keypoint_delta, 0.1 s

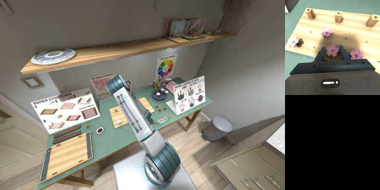R -83 777 532, -49 71 50, 72 1 69, 47. Camera 812, 0 69 73, 100 0 0

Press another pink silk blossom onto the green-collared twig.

R500500500514500514485500486
